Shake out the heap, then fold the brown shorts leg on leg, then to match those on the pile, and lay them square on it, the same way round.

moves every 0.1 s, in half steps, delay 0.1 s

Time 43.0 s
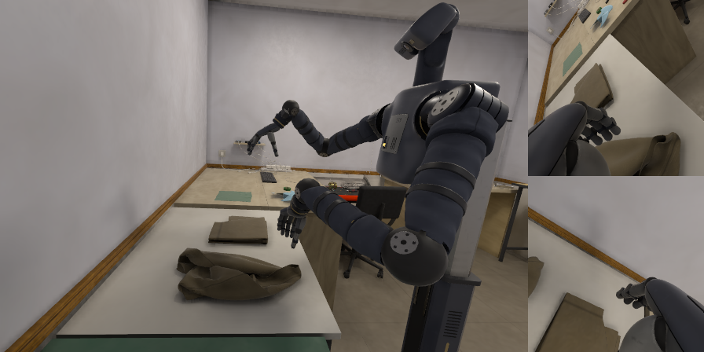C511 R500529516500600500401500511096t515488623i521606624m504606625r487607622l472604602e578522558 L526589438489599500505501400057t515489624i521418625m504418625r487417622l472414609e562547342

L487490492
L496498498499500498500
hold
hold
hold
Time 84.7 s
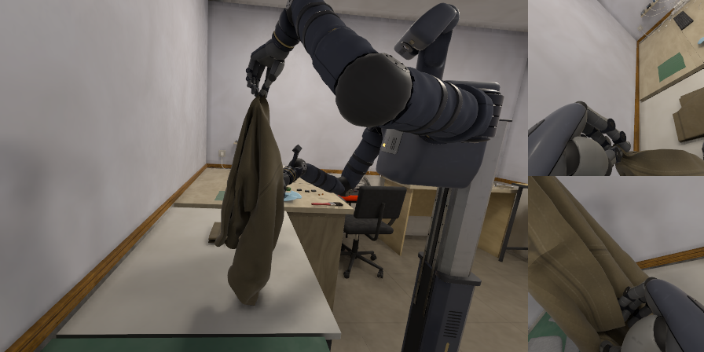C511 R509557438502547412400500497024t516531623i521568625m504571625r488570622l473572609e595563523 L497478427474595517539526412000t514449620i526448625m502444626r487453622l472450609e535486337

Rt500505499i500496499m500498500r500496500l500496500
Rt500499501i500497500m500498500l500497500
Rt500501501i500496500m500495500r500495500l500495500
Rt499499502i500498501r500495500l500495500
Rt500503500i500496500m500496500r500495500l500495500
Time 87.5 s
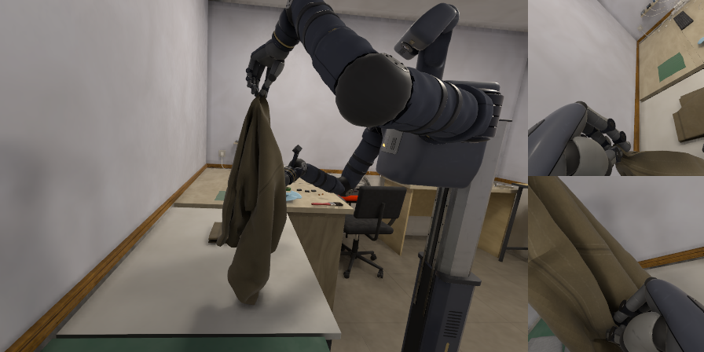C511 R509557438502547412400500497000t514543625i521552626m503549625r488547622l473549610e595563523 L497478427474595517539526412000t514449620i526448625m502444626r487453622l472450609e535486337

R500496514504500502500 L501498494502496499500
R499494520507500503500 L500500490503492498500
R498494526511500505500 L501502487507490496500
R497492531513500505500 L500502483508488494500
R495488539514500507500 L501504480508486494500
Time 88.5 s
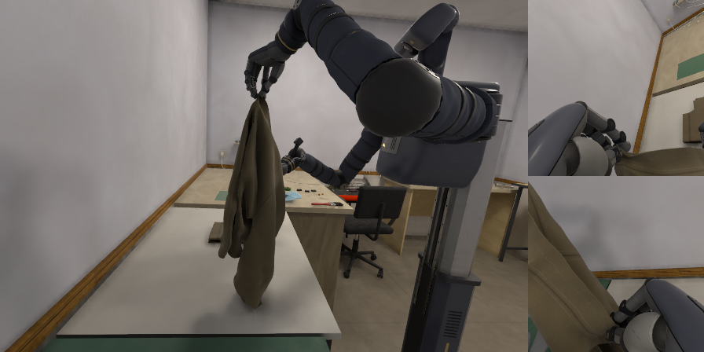C511 R506551456495566425401489497000t514543625i521552626m503549625r488547622l473549610e593555536 L496481419478594525562533428000t514449620i526448625m502444626r487453622l472450609e542490328

R493474539518500509500 L500510478510480493500
R491472537518500509500 L499510481510482493500
R491472533517500508500t506537480 L499510481510482493500
R490472528517500508500 L499510481510480493500
R491470526517502510500 L498510479510480493500
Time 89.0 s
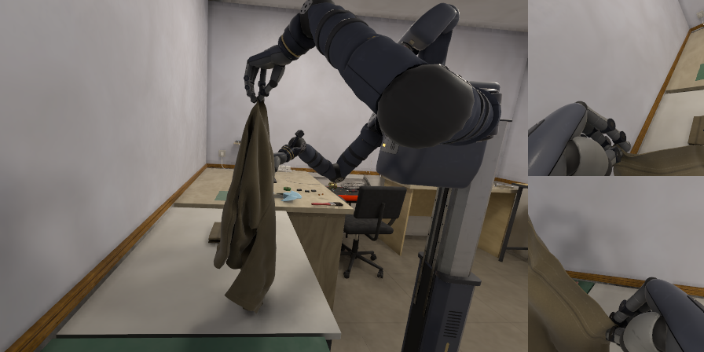C511 R503545466489577437402482495000t514543625i521552626m503549625r488547622l473549610e589549543 L496484414479593530576534444000t514449620i526448625m502444626r487453622l472450609e547493323

R490468524517502510500 L499512481511482495500m503513494
R490466521517502508500 L502512482511484498500
R489464520517504508500 L502512482509486499500i493518492
R489462520517504510500 L500514483509486499500t505477486
R489458520517504510500 L500514483510486500500
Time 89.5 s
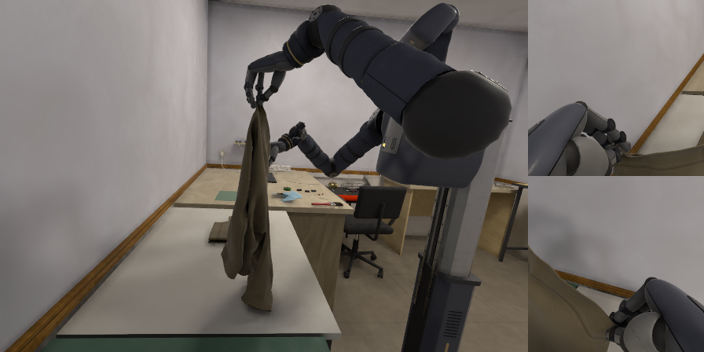C511 R500537472481584449403475494000t514543625i521552626m503549625r488547622l473549610e583543546 L496487409478591535583536458000t514449621i525447625m504444626r487453622l472450609e553495318

R489454520518506509500 L502516484508486502500i495519491l500501500
R488452518517506508500 L502516484508484502500
R487450516516504509500 L500518486509484499500i496520490
R487448516517504510500 L500518486509486499500
R488444515518504509500 L501518487508486502500
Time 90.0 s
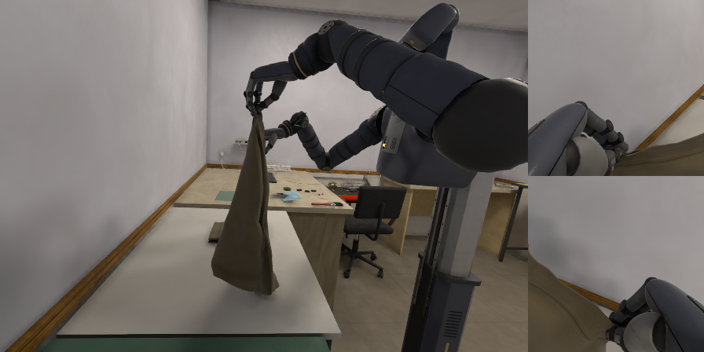C511 R497524477472589464406468494000t514544625i521552626m503549625r488547622l473549610e575536547 L495492405472588539588540474000t512449620i522445626m504444627r487453622l472451609e559497313

R489442512517504508500 L503520486508486502500
R488440511516504509500 L503520486510486500500
R487442509516504509500 L501518487510486500500i498522490
R487446506516504509500 L500516490507486500500
R488452503512504507500 L503516493506490501500
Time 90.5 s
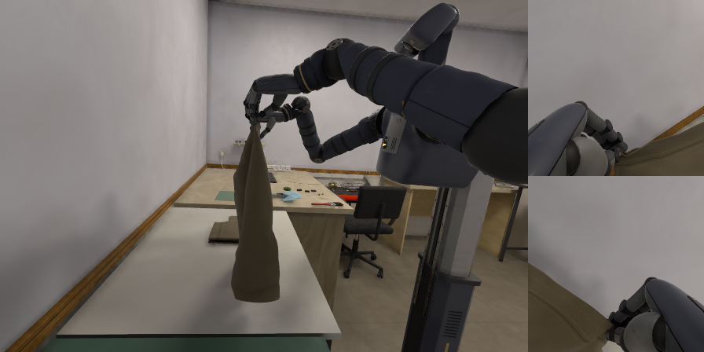C511 R493509481463591479408461492000t514544625i521552626m503550625r488547622l473549610e565526545 L495497402466584542590542489000t512449620i522445626m504443627r487453622l472451609e564499310

R491462504509504506500 L503512493504492499500
R495470503508502504500 L501510494504494499500
R498478501505502504500 L499506496503494501500
R498486501 L501504497
R498494501501500502500
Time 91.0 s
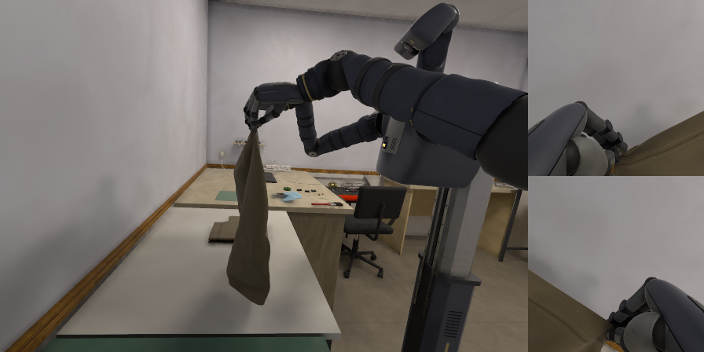C511 R491501482459590487410458492000t514544625i521552626m503550625r488547622l473549610e560521544 L495500401463582543590543497000t512449620i522445626m504443627r487453622l472451609e566500309

hold
hold
hold
hold
hold
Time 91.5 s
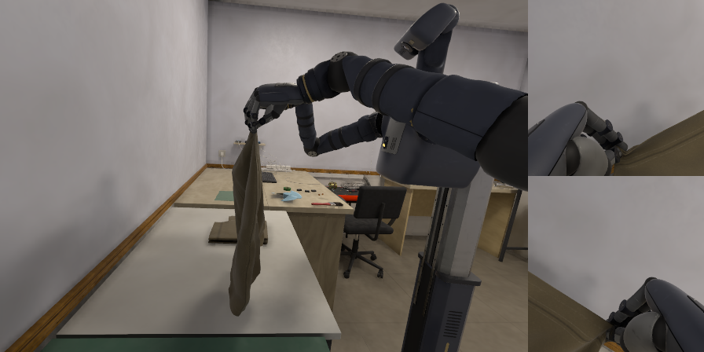C511 R490500482459590487410457491000t514544625i521552626m503550625r488547622l473549610e560521544 L495500401463582543590542497000t512449620i522445626m504443627r487453622l472451609e566500309

hold
hold
hold
hold
hold
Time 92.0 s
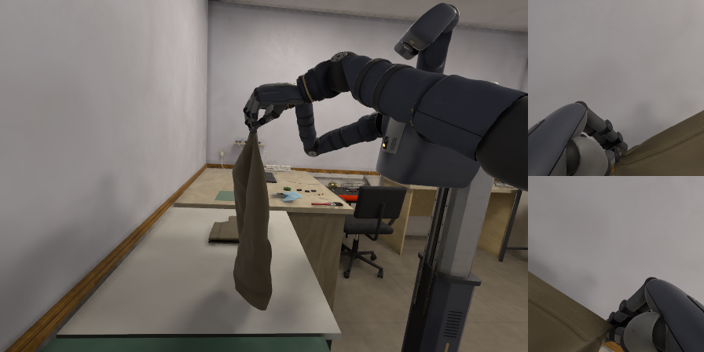C511 R490500482459590487410457491000t514544625i521552626m503550625r488547622l473549610e560521544 L495500401463582543590542497000t512449620i522445626m504443627r487453622l472451609e566500309

hold
hold
hold
hold
hold
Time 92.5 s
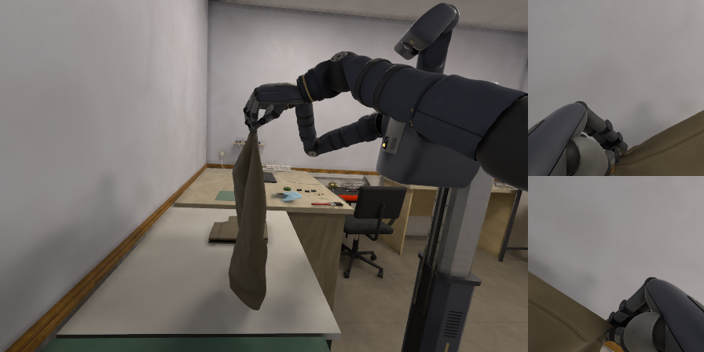C511 R490500482459590487410457491000t514544625i521552626m503550625r488547622l473549610e560521544 L495500401463582543591542497000t512449620i522445626m504443627r487453622l472451609e566500309

hold
hold
hold
hold
hold
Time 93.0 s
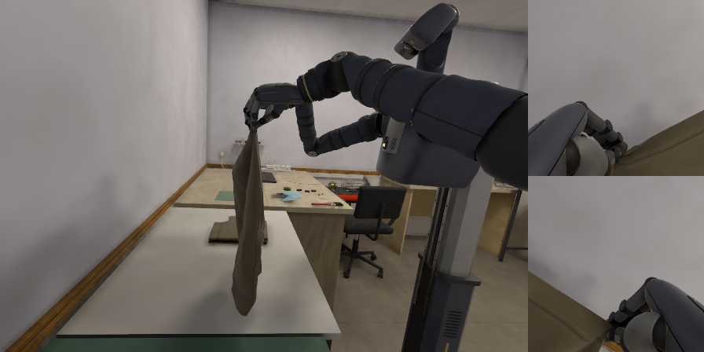C511 R490500482459590487410457491000t514544625i521552626m503550625r488547622l473549610e560521544 L495500401463582543590542497000t512449620i522445626m504443627r487453622l472451609e566500309

hold
hold
hold
hold
hold
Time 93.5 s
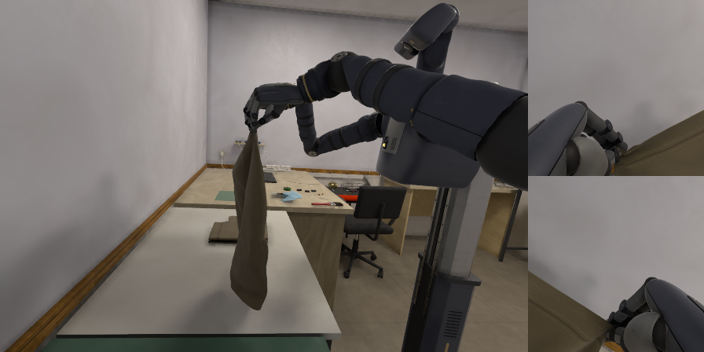C511 R490500482459590487410457491000t514544625i521552626m503550625r488547622l473549610e560521544 L495500401463582543590542497000t512449620i522445626m504443627r487453622l472451609e566500309

hold
hold
hold
hold
hold
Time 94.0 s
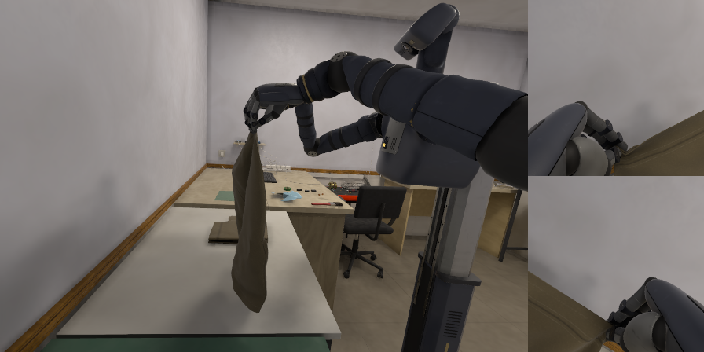C511 R490500482459590487410457491000t514544625i521552626m503550625r488547622l473549610e560521544 L495500401463582543590542497000t512449620i522445626m504443627r487453622l472451609e566500309

hold
hold
hold
hold
hold
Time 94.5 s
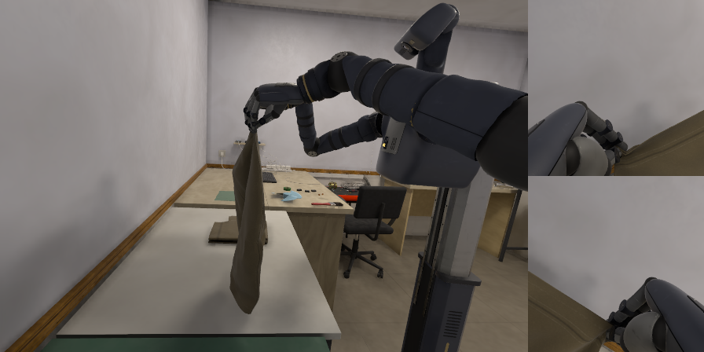C511 R490500482459590487410457491000t514544625i521552626m503550625r488547622l473549610e560521544 L495500401463582543590542497000t512449620i522445626m504443627r487453622l472451609e566500309

hold
hold
hold
hold
hold
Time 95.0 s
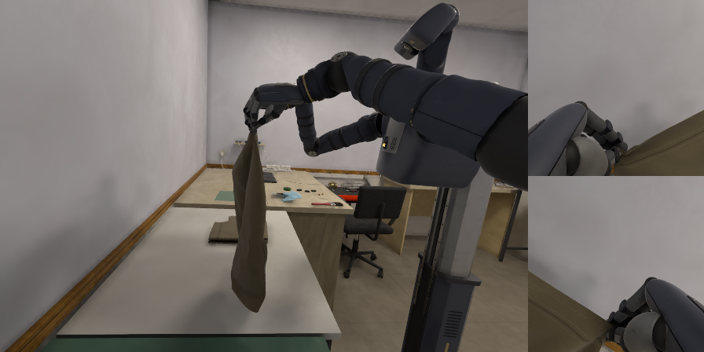C511 R490500482459590487410457491000t514544625i521552626m503550625r488547622l473549610e560521544 L495500401463582543591542497000t512449620i522445626m504443627r487453622l472451609e566500309

hold
hold
hold
hold
hold
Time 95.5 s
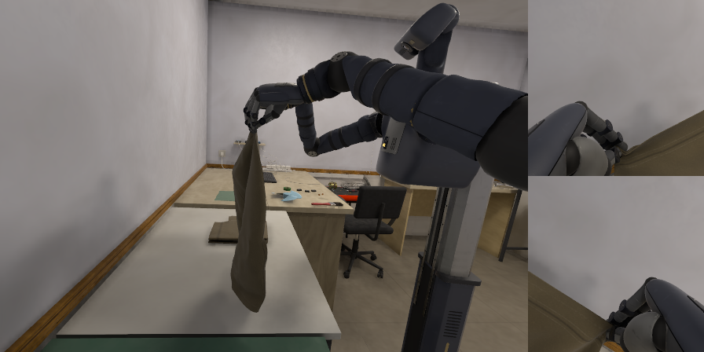C511 R490500482459590487410457491000t514544625i521552626m503550625r488547622l473549610e560521544 L495500401463582543591542497000t512449620i522445626m504443627r487453622l472451609e566500309

hold
hold
hold
hold
hold
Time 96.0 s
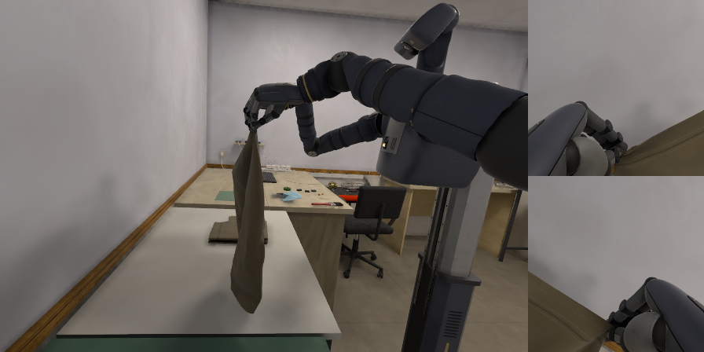C511 R490500482459590487410457491000t514544625i521552626m503550625r488547622l473549610e560521544 L495500401463582543590542497000t512449620i522445626m504443627r487453622l472451609e566500309

hold
hold
hold
hold
hold
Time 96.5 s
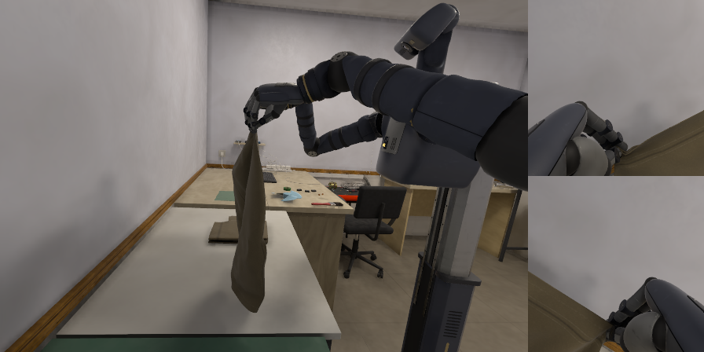C511 R490500482459590487410457491000t514544625i521552626m503550625r488547622l473549610e560521544 L495500401463582543590542497000t512449620i522445626m504443627r487453622l472451609e566500309

hold
hold
hold
hold
hold
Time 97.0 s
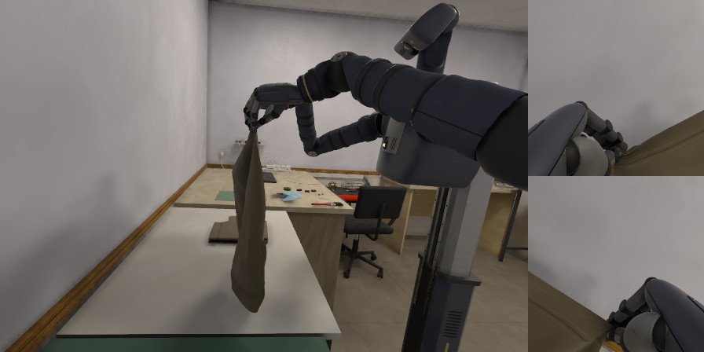C511 R490500482459590487410457491000t514544625i521552626m503550625r488547622l473549610e560521544 L495500401463582543591542497000t512449620i522445626m504443627r487453622l472451609e566500309

hold
hold
hold
hold
hold
hold
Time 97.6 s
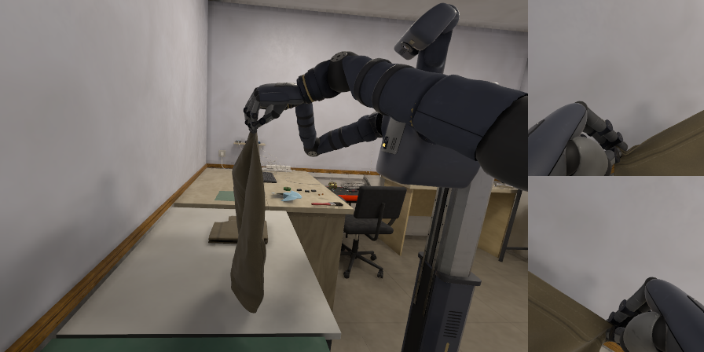C511 R490500482459590487410457491000t514544625i521552626m503550625r488547622l473549610e560521544 L495500401463582543590542497000t512449620i522445626m504443627r487453622l472451609e566500309

hold
hold
hold
hold
hold
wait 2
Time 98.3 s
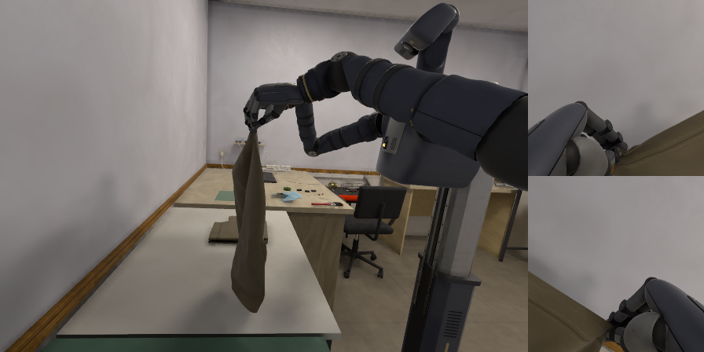C511 R490500482459590487410457491000t514544625i521552626m503550625r488547622l473549610e560521544 L495500401463582543591542497000t512449620i522445626m504443627r487453622l472451609e566500309

hold
hold
hold
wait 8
R502496499 L502498499
R502488492 L502490499
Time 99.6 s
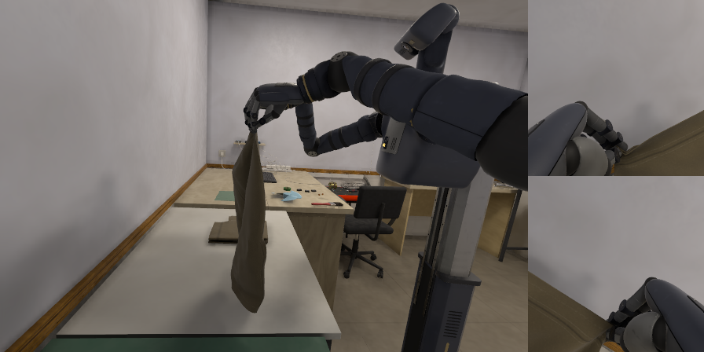C511 R490500482459590487410457491000t514544625i521552626m503550625r488547622l473549610e560521544 L495500401463582543590542497000t512449620i522445626m504443627r487453622l472451609e566500309

R495466486 L494466499
R461394488 L459392496e440472533
R422320492 L423320494e397448565
R431340494 L433340497e410444563
R469426497 L470428501e459472533
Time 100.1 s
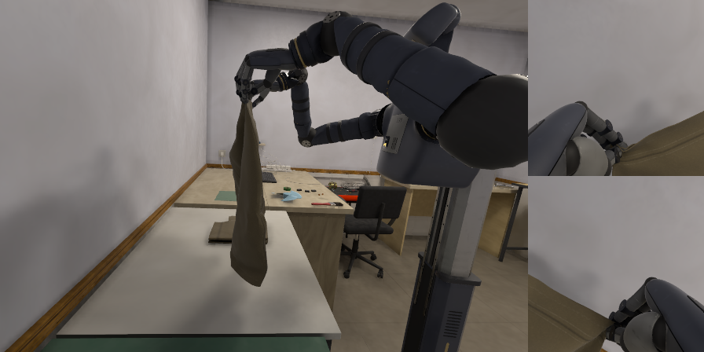C511 R478471479459590487410458491000t514544624i521552626m503550625r488547622l473549610e546499533 L483470400463582543591542497000t512449620i522445626m504443627r487453622l472451609e550491320

R521542503 L521542503e524518481
R571642508 L570644503499498503500e584552438
R587678506 L587678504e607550430
R556608501 L558608504
R504506499 L506506501
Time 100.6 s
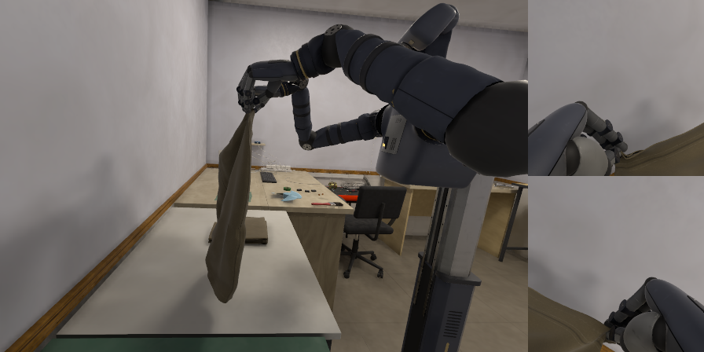C511 R490496480458590487410457491000t514544624i521552626m503550625r488547622l473549610e558519542 L495496400462582543590543497000t512449620i521445626m504443627r487453622l472451609e565499310

R446394498 L443394495
R412320495 L411320493
R435354493 L437354497
R482444498 L484444501
R539562505 L538562503e539522469
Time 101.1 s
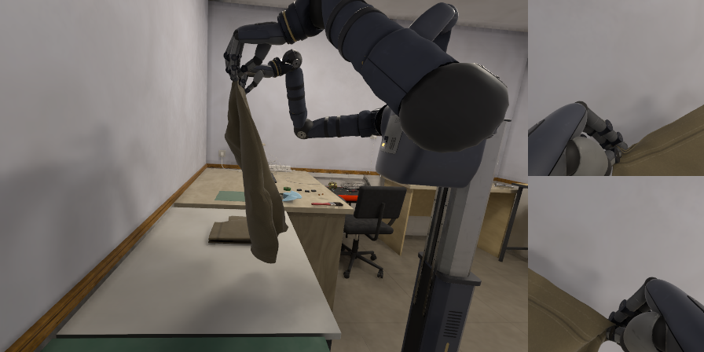C511 R477470479460591487410458491000t513544624i521553626m503550625r488547622l473549610e545498532 L482470400463583543591542497000t512449620i521445626m504443627r487453622l472451609e549491321

R581658508e568624560 L580658504e600550430
R581670505e583622562 L581670505
R544594501e551564528 L544590504
R492486498e491488494 L490482500
R437376497 L436376495
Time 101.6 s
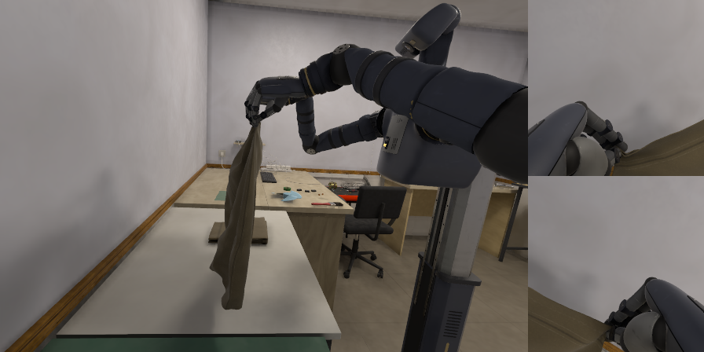C511 R491497480458590487410457491000t513544624i521553626m503550625r488547622l473549610e556517541 L496496401462582543590543497000t512449620i521445626m504443627r487453622l472451609e564498310

R415318495 L416320494
R446370495 L446370498
R494468499 L494466502
R547586505 L546584503
R583672509 L583674504e603556428
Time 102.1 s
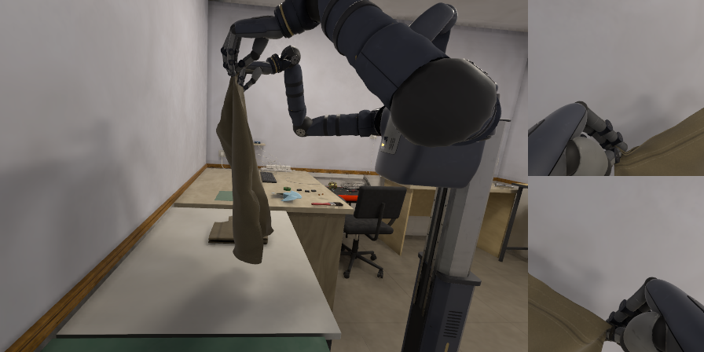C511 R479472479459590487410458491000t513544624i521553626m503550625r488547622l473549610e548504535 L483472400463582543590542497000t512449620i521445626m504443627r487453622l472451609e553494317

R574660505 L575660504e598538438
R536576500 L538572503
L507514500
hold
R497502499
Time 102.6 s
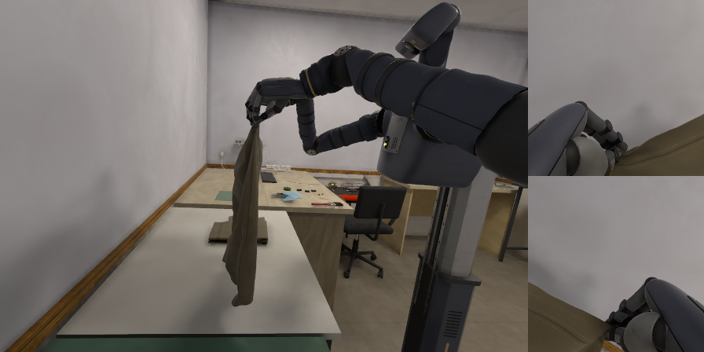C511 R490497480458590487410457491000t513544624i521553626m503550625r488547622l473549610e558519542 L496497401462582543590543497000t512449620i521445626m504443627r487453622l472451609e565499310

hold
hold
hold
hold
R501500502
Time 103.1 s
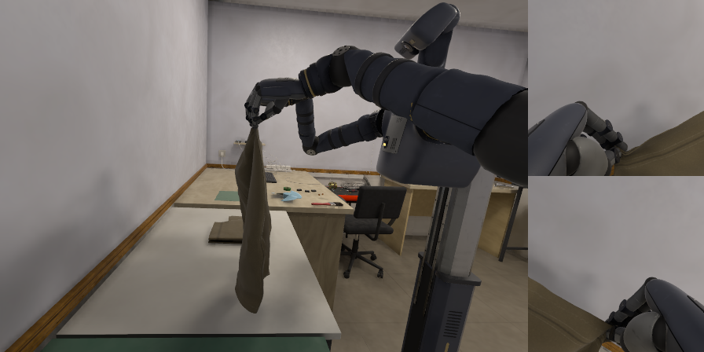C511 R491498480459590487410457491000t513544624i521553626m503550625r488547622l473549610e558519542 L496497400462582543590543497000t512449620i521445626m504443627r487453622l472451609e565499310

hold
hold
hold
hold
R500498500
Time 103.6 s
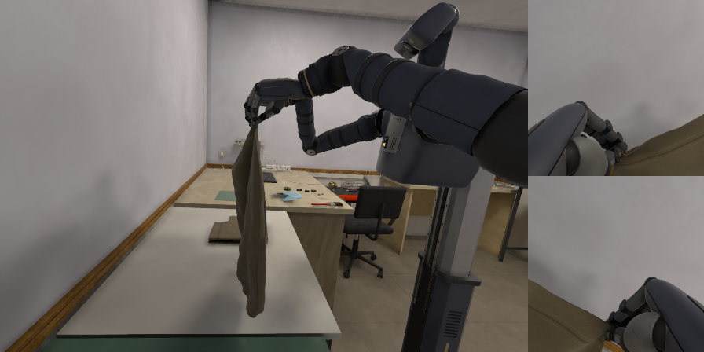C511 R491498480459590487410457491000t513544624i521553626m503550625r488547622l473549610e558519542 L496497400463582543590543497000t512449620i521445626m504443627r487453622l472451609e565499310

hold
hold
hold
hold
hold
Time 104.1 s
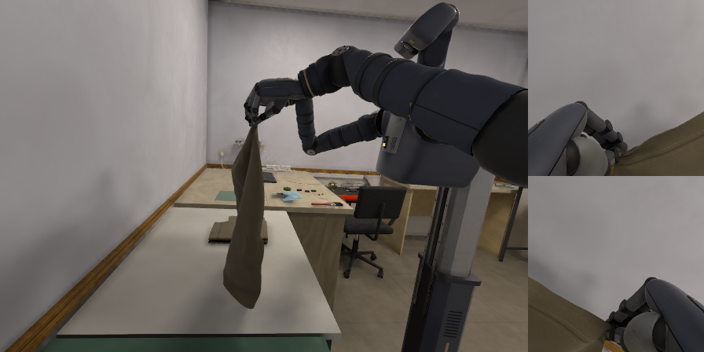C511 R491498480459590487410457491000t513544624i521553626m503550625r488547622l473549610e558519542 L495497400463582543590543497000t512449620i521445626m504443627r487453622l472451609e565499310

hold
hold
hold
hold
hold
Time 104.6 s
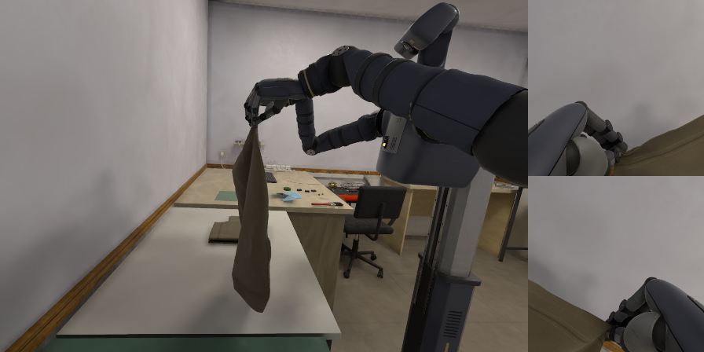C511 R491498480459590487410457491000t513544624i521553626m503550625r488547622l473549610e558519542 L495497400463582543590543497000t512449620i521445626m504443627r487453622l472451609e565499310

hold
hold
hold
hold
hold
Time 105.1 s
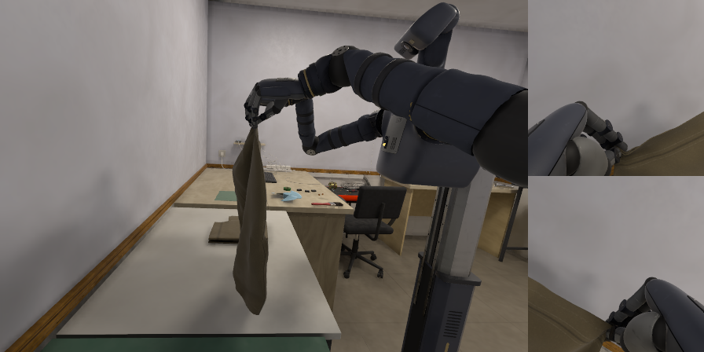C511 R491498480459590487410457491000t513544624i521553626m503550625r488547622l473549610e558519542 L495497400463582543590543497000t512449620i521445626m504443627r487453622l472451609e565499310

hold
hold
hold
hold
hold
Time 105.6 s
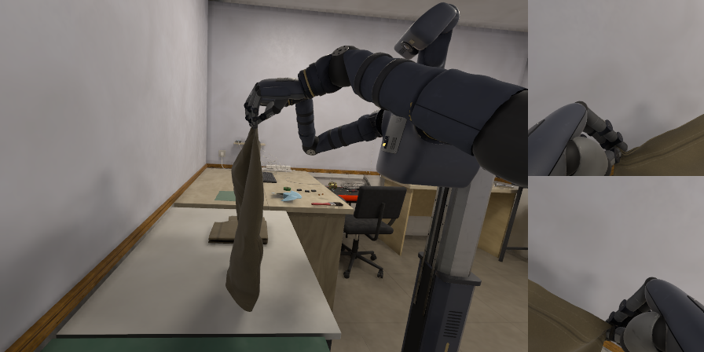C511 R491498480459590487410457491000t513544624i521553626m503550625r488547622l473549610e558519542 L495497400463582543590543497000t512449620i521445626m504443627r487453622l472451609e565499310

hold
hold
hold
hold
hold
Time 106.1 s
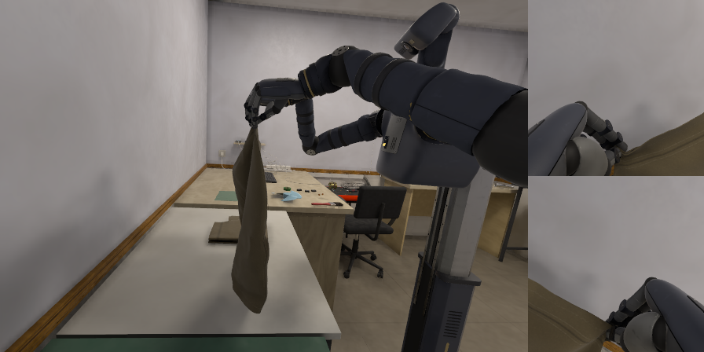C511 R491498480459590487410457491000t513544624i521553626m503550625r488547622l473549610e558519542 L495497400463582543590543497000t511449620i521445626m504443627r487453622l472451609e565499310

hold
hold
hold
hold
hold
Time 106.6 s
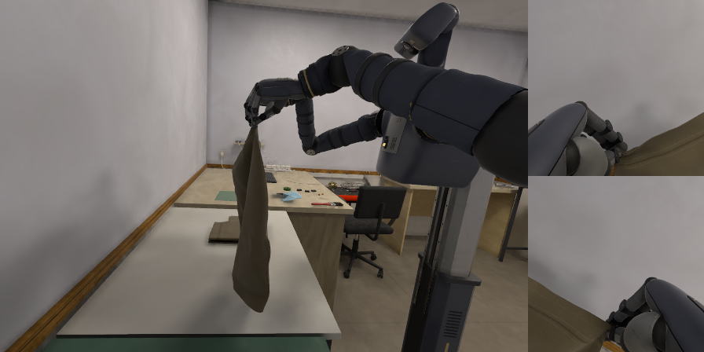C511 R491498480459590487410457491000t513544624i521553626m503550625r488547622l473549610e558519542 L495497400463582543590543497000t512449620i521445626m504443627r487453622l472451609e565499310

hold
hold
hold
hold
hold
